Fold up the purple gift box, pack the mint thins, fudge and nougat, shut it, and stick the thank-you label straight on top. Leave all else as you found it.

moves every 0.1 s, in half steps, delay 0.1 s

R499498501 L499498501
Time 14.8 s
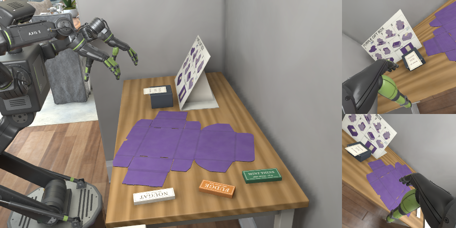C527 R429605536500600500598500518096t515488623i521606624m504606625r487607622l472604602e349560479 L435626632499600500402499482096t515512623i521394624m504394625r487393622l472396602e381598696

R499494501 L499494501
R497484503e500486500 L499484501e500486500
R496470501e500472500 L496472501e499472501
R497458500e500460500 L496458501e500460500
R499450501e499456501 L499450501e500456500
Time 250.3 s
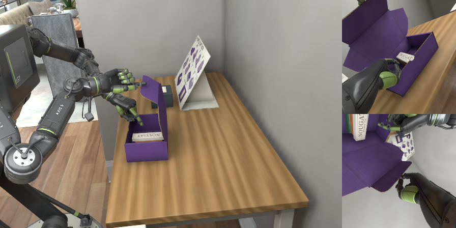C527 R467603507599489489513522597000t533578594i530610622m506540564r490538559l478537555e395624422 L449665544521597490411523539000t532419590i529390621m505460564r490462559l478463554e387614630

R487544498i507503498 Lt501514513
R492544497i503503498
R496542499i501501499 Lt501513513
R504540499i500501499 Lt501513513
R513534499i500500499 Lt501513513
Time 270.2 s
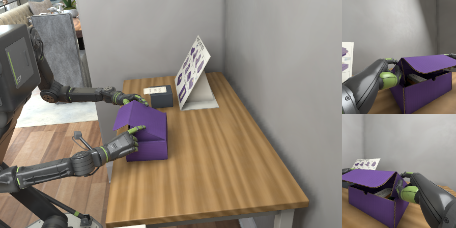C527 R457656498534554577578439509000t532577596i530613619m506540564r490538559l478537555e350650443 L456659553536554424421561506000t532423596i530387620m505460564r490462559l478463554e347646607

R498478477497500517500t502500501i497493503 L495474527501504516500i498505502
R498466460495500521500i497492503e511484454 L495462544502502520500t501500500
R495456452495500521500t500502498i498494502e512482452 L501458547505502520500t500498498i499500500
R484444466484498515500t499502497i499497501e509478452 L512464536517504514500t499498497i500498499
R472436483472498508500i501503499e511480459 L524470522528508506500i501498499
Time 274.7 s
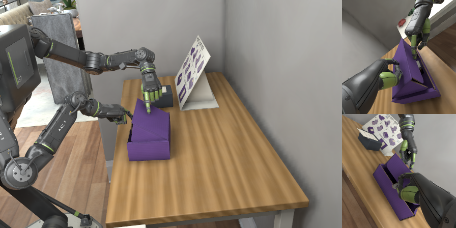C527 R444653519523596513583474550000t532578594i530608622m506540564r490538559l478537555e380643438 L470647547503599486481514597000t533422595i528389621m505460564r490462559l478463554e403616612

R479516498i498503499 L482518498
R476512498 L479520498i502501500
R473506498i497503499 L479524498i503502500
R465490498i498504499 L480524497i504502501
R458474494 L482526498i504503501
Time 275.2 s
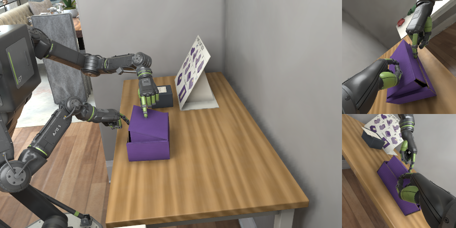C527 R438657519523597513583474549000t532578594i527610621m506540564r490538559l478537555e374644437 L467653547503599486481515597000t533422595i528388621m505460564r490462559l478463554e399619613

R454460478i501499500 L483526500i503504501
R454456467i502498500 L486528500i502503501
R471470475 L487526498i502504501
R490488490 L489526500i502504502
R499498499 L492524500i501504502
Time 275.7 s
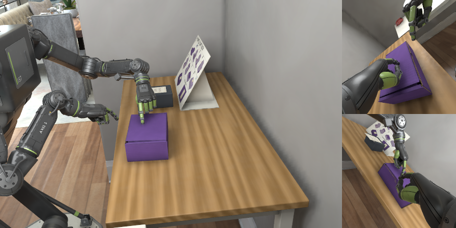C527 R428648514523596513583473549000t532578594i529610621m506540564r490538559l478537555e371644433 L463659546503599486481515597000t533422595i530389621m505460564r490462559l478463554e396622614

L496520501
L494516500
Li500504501
Li500505502
Li500506502
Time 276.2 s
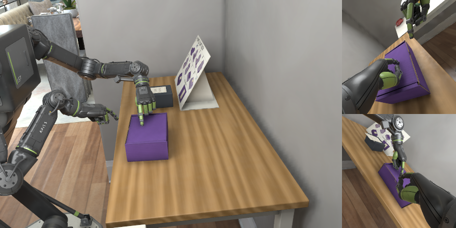C527 R428648514523597513583474550000t532578594i529610621m506540564r490538559l478537555e371644432 L463661547503599484481517597000t533422595i530387620m505460564r490462559l478463554e395623614

L496502499i499508503e506492503
L496466499e513480510
L496432499i499509503
L499422499i500502500
L497440500i500497499
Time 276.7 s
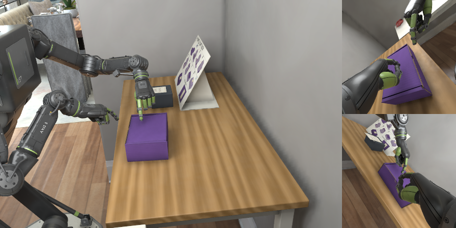C527 R429648514523597513583474549000t532578594i529610621m506540564r490538559l478537555e371644433 L463652547503599486482515597000t533422595i529396623m505460564r490462559l478463554e396620616

L497468500i500495498
L499488499i500496499
hold
L499498499
hold
Lt500508510i499501501m500501506
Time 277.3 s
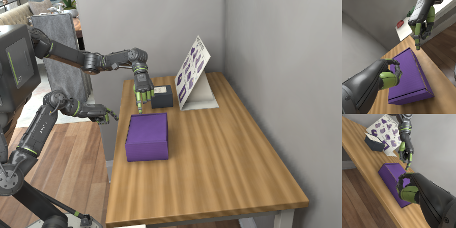C527 R429648514523597513583474549000t532578594i529610621m506540564r490538559l478537555e371644433 L463647547503599486482514597000t533422595i529390621m505460564r490462559l478463554e398617617

Lt496533527i497502502m500500525r500499501l500500501
Lt490562531i496503502m500470554r500499503
Lt485572520i496503502m500447553r500498506l501500502
Lt486557505m501437534l501499504
Lt491535496m501462510
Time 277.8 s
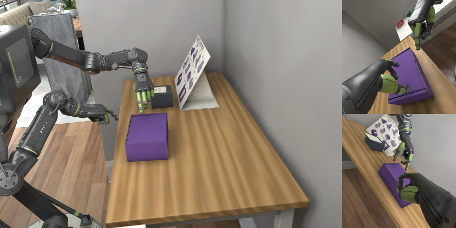C527 R428648514523597513583474549000t532578594i529610621m506540564r490538559l478537555e371644433 L463647547503599486482514597064t522487628i525393624m505425622r490461563l478463556e398617617

Lt496517496m501479500
Lr500499502
Lm500495499l500499501
R504498496499496501500 L496498504499496499500t500489501i500507501m500507500
R533494479496484504500 L493500521499484493500i500512501m500512500
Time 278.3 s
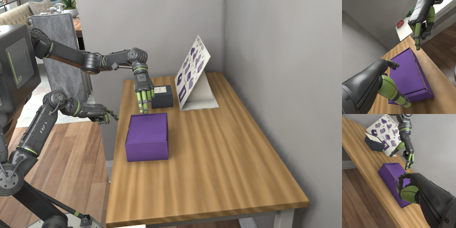C527 R428648514522597513583474550000t532578594i529610621m506540564r490538559l478537555e371644433 L463647547503599486482514597096t515512623i524394624m506394625r490460566l478461559e398617617

R563490464491472506500 L487500538497474486500t500486501i500514501m500512500
R577488456491466506500 L484500546496468482500t500489500i500512500m500512500
R577488456493464507500 L484500546496468482500t500488500i500512500m500512500
R576488455493464507500 L484500546496468484500t500495500i500511500m500512500
R576486455493466507500 L482502545496468484500t500495500i500505500m500505500
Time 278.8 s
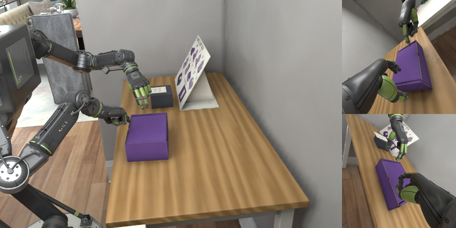C527 R446647504514599510567483572000t532578594i529610621m506540564r490538559l478537555e384632422 L460647557520597486460521589062t515491625i524415625m506414625r490459566l478461560e385619627

R576488455493466507500 L484502544496468482500t499500500i499500500m500500499
R574488456493466507500 L484502544496468482500t500494500i500501500m500501500r500500499l501500499
R574488456491464506500 L485502545497470483500t500497500m500502500l501500500
R574488459491464506500 L485502545497470483500t500496500i500504500m500503500l500500499
R574488459491464506500 L485502542496468482500t500500499i500501500m500501500l500500501
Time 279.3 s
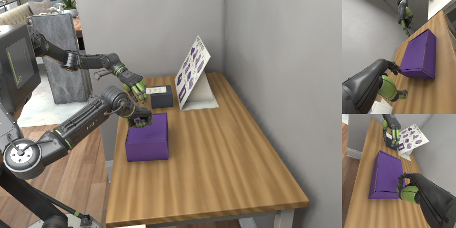C527 R466644492505600505541493591000t532578594i529610621m506540564r490538559l478537555e399618420 L457648570538592492440532573053t515487625i524419625m506419625r490459566l479461559e367619637

R571488459491466506500 L485502542495468483500t500501500m500501500
R559490466493472504500 L485500542496468484500t500501500
R541494474494480503500 L485500542497468483500
R521496485497490500500 L485502542497468483500
L485502545497468483500l500500499
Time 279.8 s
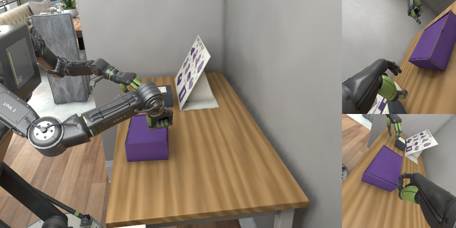C527 R482642484500600500517500599000t532578594i529610621m506540564r490538559l478537555e413608430 L454649582553585502427545551052t515487624i524420625m506420625r490459566l479461560e349625635

L486502544498468480500
R497498497500500500500 L486504544499466482500
L486504544497466483500r500500501
L486502544497468483500
L486504544497468483500
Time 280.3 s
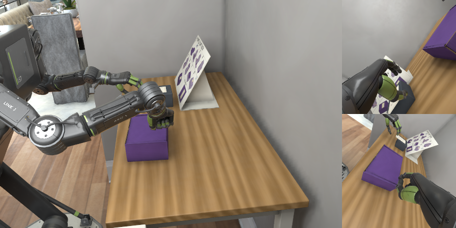C527 R482642483500600500516500599000t532578594i529610621m506540564r490538559l478537555e414607431 L451649595563576517423558526052t515487624i524420625m506420625r490460566l478461559e332639617

L488504545496466482500
L488502545496466482500
L488506545496468484500
L496514548496468484500
R499498501 L509522550497472486500
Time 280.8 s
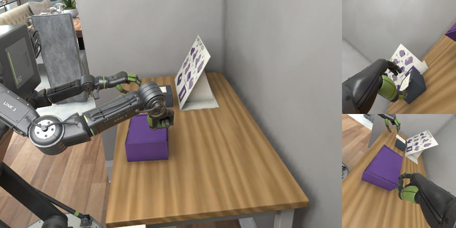C527 R482642483500600500516500599000t532578594i529610621m506540564r490538559l478537555e414607431 L448650608567566534429571502052t515487624i524420625m506420625r490460566l478461559e325648590

L523532539500484492500
L529534527500494497500
L517520514
L504504504
L497498500
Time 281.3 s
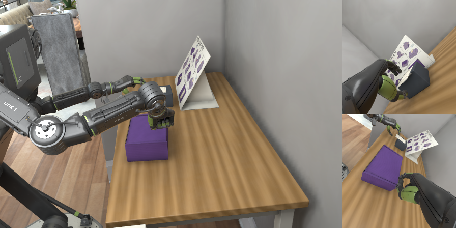C527 R483642483500600500516500599000t532578594i529610621m506540564r490538559l478537555e414607431 L454657615566563540433574494052t515487624i524420625m506420625r490460566l478461559e332652578

hold
L503500503t500495500i500505500m500505500
L524502516
L543504528t500495500i500505500m500505500
L542504529t500496500i500505500m500505500
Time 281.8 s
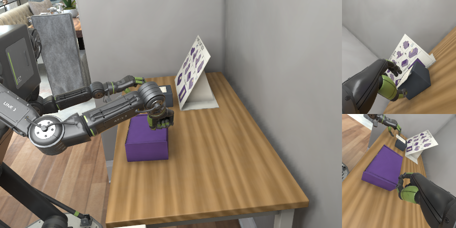C527 R482642483500600500516500599000t532578594i529610621m506540564r490538559l478537555e414607431 L457658617566563540433574494044t515483624i524424626m506424625r490460566l478461559e334652580

L528500520t500496500i500505500m500505500
L508494509t500496500i500505500m500505500
Lt500496500i500505500m500505500
L494492500t500496500i500505500m500505500
L494494500t500495500i500505500m500505500
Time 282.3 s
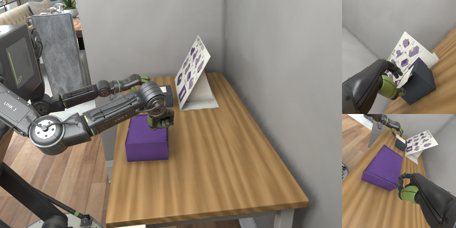C527 R482642483500600500516500599000t532578594i529610621m506540564r490538559l478537555e414607431 L462658621566563540433574494031t515478625i524431626m506432625r490460566l478461559e341653584

L496494499t500495500i500506500m500505500
L496494499t500495500i500506500m500505500
L494494500t500495500i500506500m500505500
L494494500t500495500i500506500m500505500
L494494500t499495500i500506500m500505500
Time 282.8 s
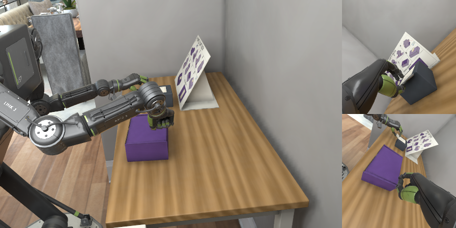C527 R482642483500600500516500599000t532578594i529610621m506540564r490538559l478537555e414607431 L461657621566563540433574494016t516470625i524440626m506439625r490460566l478461559e340652584

L496494499t499495500i500506500m500505500
L496494499t500495500i500506500m500505500
L494494500t500494500i500505500m500505500
Lt500494500m500505500
L496494501t500494500
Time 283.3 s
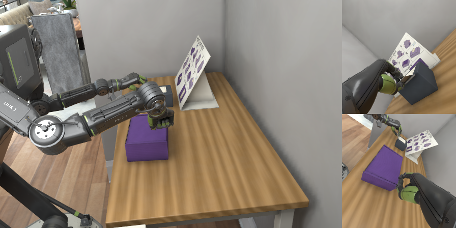C527 R482642483500600500516500599000t532578594i529610621m506540564r490538559l478537555e414607431 L461656621566563540433574494001t515463625i524448626m506447625r490460566l478461559e339652585

L496496501t500498499i499504499m500501500
L494500500t500493497i498507498m500502498r500500499
Lt501488495i498509496m500505496r500500497l501500497
L494500500t501485494i497510496m499506496
L494500500m499505498r500500497
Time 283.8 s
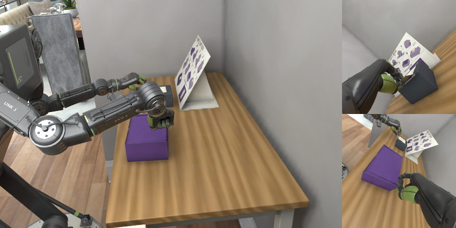C527 R482642483500600500516500599000t532578594i529610621m506540564r490538559l478537555e414607431 L460656621566563540433574494000t516461624i525449626m506449624r490460565l479461558e339652585

Lr500500497l501499498
Ll501499498
Lr500500497l500500498
Lr500500497l500500498
hold
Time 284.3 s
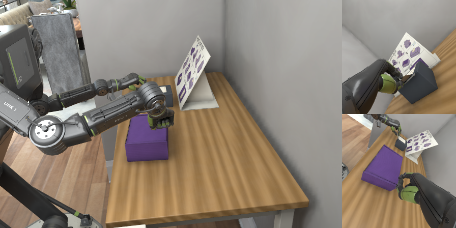C527 R482642483500600500516500599000t532578594i529610621m506540564r490538559l478537555e414607431 L460656621567563540433574494000t515460624i524448626m506450625r490460561l479460554e338652584

L496494499r500499497l500499498
L497482500
L500468500
L504456499m500505497r500499499l500499499
L511448500
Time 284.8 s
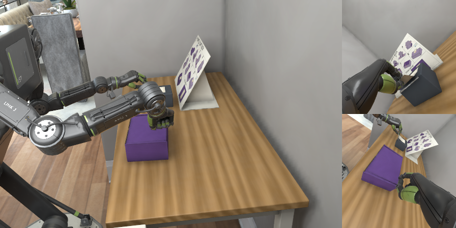C527 R482642483500600500516500599000t532578594i529610621m506540564r490538559l478537555e414607431 L460652621566563540433574494000t515460624i523450626m506449625r490459557l479459552e339652586

L517444500
L518442502r499499499
L517438500
L514434500
L508428500
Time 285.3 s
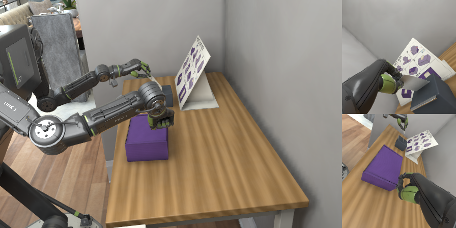C527 R482642483500600500516500599000t532578594i529610621m506540564r490538559l478537555e414607431 L465637621566563540433574494000t515460624i523450626m506449625r490458556l478458551e345651592

L503430500
L500456500
hold
L499496499
hold
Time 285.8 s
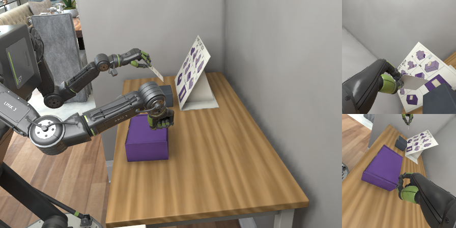C527 R482642483500600500516500599000t532578594i529610621m506540564r490538559l478537555e414607431 L466626621566563540433574494000t515460624i523450626m506449625r490458556l478458551e352649598

L497498489
R497498503 L497500450500500497500t501488496i498508497
R499498504500498500500 L496502409501502496500e498514441
L496500390501502496500e494510453
L495500388500502497500e496506467
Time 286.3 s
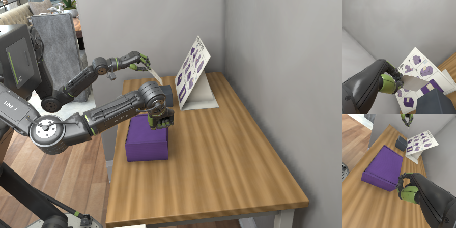C527 R482642484500600500516500599000t532578594i529610621m506540564r490538559l478537555e414607431 L466626608568562540434575495000t515460624i524450626m506449625r490458556l478458551e351651591

L495500391499502496500e500504475
L496502392499502496500e506502480
L496502390500502497500e514502486
L496502392500504497500e523500492
L496502392500504497500e531498495
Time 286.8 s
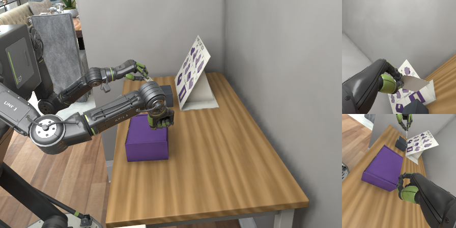C527 R482642484500600500515500599000t532578594i529610621m506540564r490538559l478537555e414607431 L465626578571559539437578496000t515460624i524450626m506449625r490458556l478458551e352652583

L498502391499502496500e543496495
L496502392499502496500e552494494
L496502392500504497500e561490491
L495502391500504497500e568486484
L496502392500502497500e557486464
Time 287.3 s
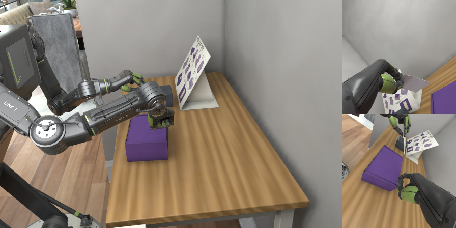C527 R482642484500600500515500599000t532578594i529610621m506540564r490538559l478537555e414607431 L465627548574556537440580498000t515460624i524450626m506449625r490458556l478458551e364651581

L496502395500502497500e538490438
L496500398500502497500e525490431
L496500412500504497500e535486450
L496500432e543482472
L498500466e530488488
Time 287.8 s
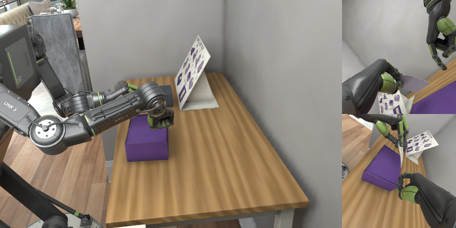C527 R482642483500600500515500599000t532578594i529610621m506540564r490538559l478537555e414607431 L464627521576554536443582499000t515460624i524450626m506449625r490458556l478458551e375648568

hold
hold
L497498503
hold
hold
R497498503 L499498504
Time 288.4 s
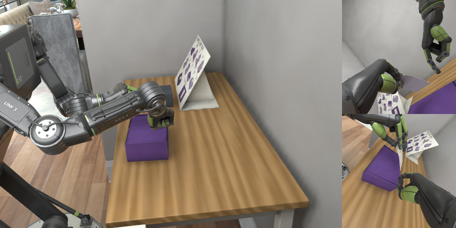C527 R482642484500600500515500599000t532578594i529610621m506540564r490538559l478537555e414607431 L464628519576554536443582499000t515460624i524450626m506449625r490458556l478458551e378646567

hold
hold
R497496503
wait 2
L496524501e510496513
L494568500e507498524
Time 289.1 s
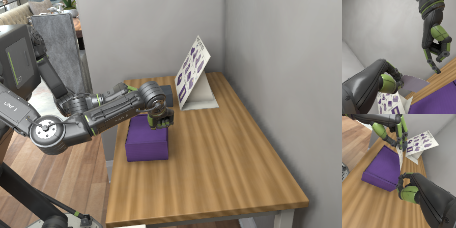C527 R482642484500600500515500599000t532578594i529610621m506540564r490538559l478537555e414607431 L464628519576554536442582499000t515460624i524450626m506449625r490458556l478458551e378647567

L490582501e494504520
L482568501e483508511
L477548500
L476540501
L479538501
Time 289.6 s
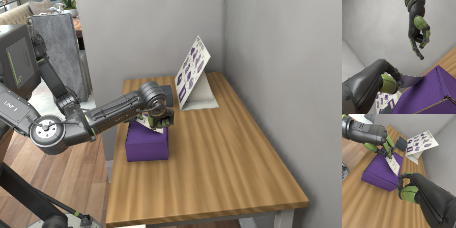C527 R482642484500600500515500599000t532578594i529610621m506540564r490538559l478537555e414607431 L461645519576554536443582499000t515460624i524450626m506449625r490458556l478458551e376648571

L483534503
L489524503
hold
hold
hold
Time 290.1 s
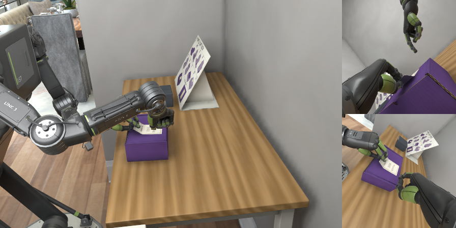C527 R482642484500600500515500599000t532578594i529610621m506540564r490538559l478537555e414607431 L458652519576554536443582499000t515460624i524450626m506449625r490458556l478458551e373649572

hold
hold
hold
hold
R497506531 L497496503500498500500
R496514562 L497496503500496500500
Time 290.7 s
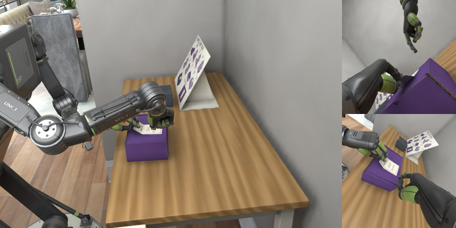C527 R482642484500600500516500599000t532578594i529610621m506540564r490538559l478537555e414607431 L458652519576554536443582499000t515460624i524450626m506449625r490458556l478458551e373649572

R496518576 L497498503500496500500
R497518575 L499498504500496500500
R496522568
R496524559 L497498503
R497528537
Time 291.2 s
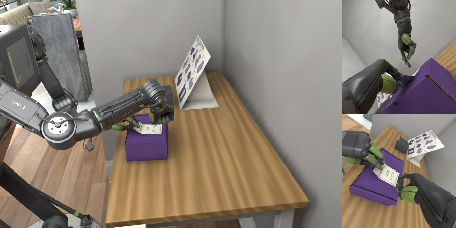C527 R482648503499600500515500599000t532578594i529610621m506540564r490538559l478537555e417610441 L457652519575554538443582498000t515460624i524450626m506449625r490458556l478458551e373649570

R497532517
R497534506 L499498501
R494530503
R487518501499500499500
R477512500
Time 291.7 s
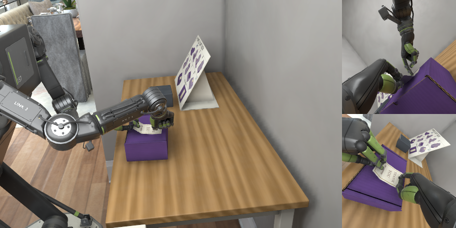C527 R482655506500600501516499599000t532578594i529611621m506540564r490538559l478537555e416613445 L457652519575554538443582498000t515460624i524450626m506449625r490458556l478458551e373649570

R467510501
R463510499
R460508499i503496502
R465508498i503495502
R487506498i503494503
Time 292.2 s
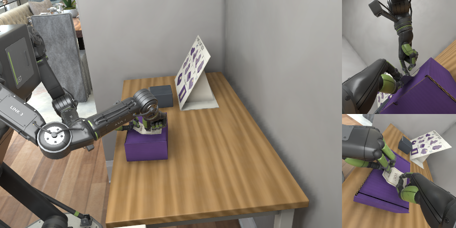C527 R474656506501600502516498599000t532578594i527615619m506540564r490538559l478537555e412617440 L457652519575554538443582498000t515460624i524450626m506449625r490458556l478458551e373649570

R511506500i504492503
R528512501
R531516501i499491503
R521516499i495491504
R511516497i492491504
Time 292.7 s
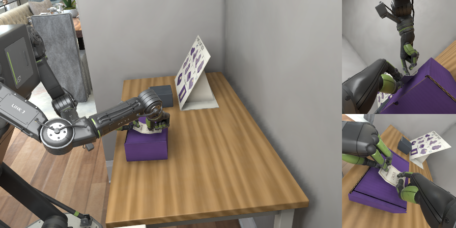C527 R478656507500600503514497599000t532578594i538612619m506540564r490538559l478537555e414616443 L457652519575554538443582498000t515460624i524450626m506449625r490458556l478458551e373649570

Ri490491504
Ri489490504
Ri488489505 L499498501499500501500t500490497i499505498m500504498
Ri488489505 L500496500500500508500t500497499i500502499m500501499
R501516496i488488505 L501492501500500517500t500501500i500499500m500499500
